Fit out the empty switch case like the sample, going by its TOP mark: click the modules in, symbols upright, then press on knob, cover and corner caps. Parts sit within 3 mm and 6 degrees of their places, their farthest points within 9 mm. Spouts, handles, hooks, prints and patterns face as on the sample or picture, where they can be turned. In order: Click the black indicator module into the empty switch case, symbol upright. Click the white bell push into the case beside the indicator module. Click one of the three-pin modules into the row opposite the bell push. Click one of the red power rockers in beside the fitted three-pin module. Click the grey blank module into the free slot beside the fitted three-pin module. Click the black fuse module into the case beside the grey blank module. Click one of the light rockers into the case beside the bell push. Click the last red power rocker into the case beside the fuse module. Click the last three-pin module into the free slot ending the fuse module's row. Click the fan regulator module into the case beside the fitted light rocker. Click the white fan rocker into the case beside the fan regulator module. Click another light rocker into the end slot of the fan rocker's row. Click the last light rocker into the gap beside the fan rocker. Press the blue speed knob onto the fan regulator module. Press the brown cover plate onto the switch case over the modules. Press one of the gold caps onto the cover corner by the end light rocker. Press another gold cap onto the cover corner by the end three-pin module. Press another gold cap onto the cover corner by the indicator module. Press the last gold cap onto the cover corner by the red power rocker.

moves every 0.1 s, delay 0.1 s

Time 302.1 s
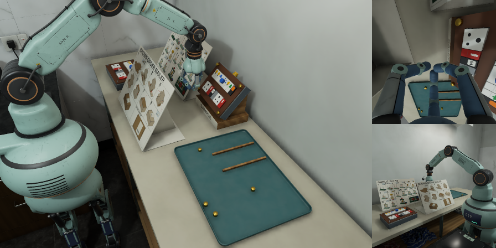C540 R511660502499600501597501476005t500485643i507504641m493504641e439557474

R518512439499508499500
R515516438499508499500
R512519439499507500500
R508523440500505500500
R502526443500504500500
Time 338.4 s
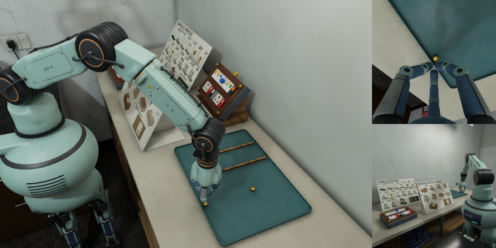C540 R515681381500600500576500435007t500489646i509506646m490506646e449569411

R501504500
R502507499
R503512499
R503515499500499500500
R502515500
R501513500500500500500
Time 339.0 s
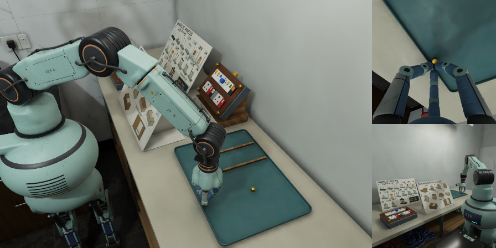C540 R516686381500600500577500436007t500489646i509506646m490506646e451573410

R500510500
R500506500
R501502500
hold
R500500500
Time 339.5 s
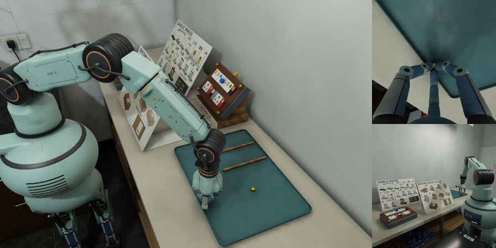C540 R516691381500600500577500436007t500489646i509506646m490506646e452576409

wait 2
R501500500
R502501501
R505501502
R508501503
R509501504
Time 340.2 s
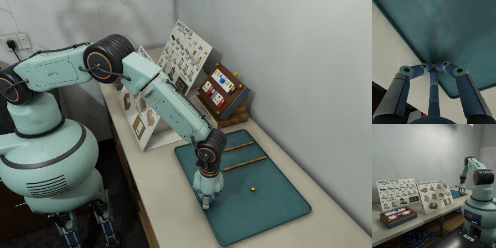C540 R517691381500600500577500436007t500489646i509506646m490506646e452577410

R510500504
R508500503
R505500501
hold
hold
